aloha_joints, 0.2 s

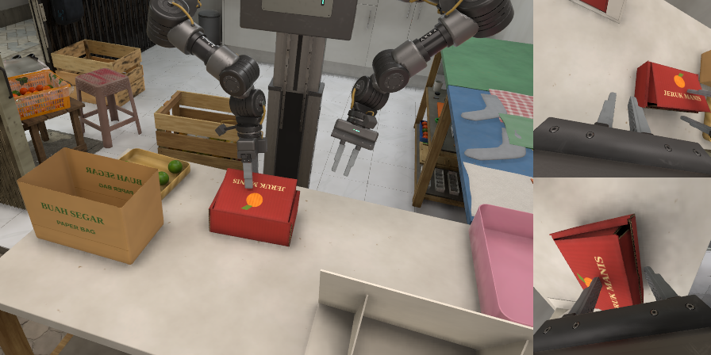R joints 76 8 -109 84 -55 -23 70, 535 -27 880, 24 15 -96, -97 -3 -25, 75. L joints 94 34 -136 117 -24 -40 -27, 521 206 946, 50 -19 -85, -8 -98 18, 22. Torso joints 864. Base. Camera 1446 167 1533, -81 -14 -57, -21 98 6
[1.639, 0.586, -2.378, 2.042, -0.424, -0.700, -0.470, 0.20, 1.324, 0.140, -1.903, 1.473, -0.963, -0.401, 1.219, 0.68, 0.864, 0.000, 0.000, 0.000]

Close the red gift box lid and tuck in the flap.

[1.640, 0.585, -2.378, 2.042, -0.426, -0.701, -0.469, 0.20, 1.306, 0.123, -1.891, 1.393, -0.987, -0.287, 1.187, 0.68, 0.863, 0.000, 0.000, 0.000]
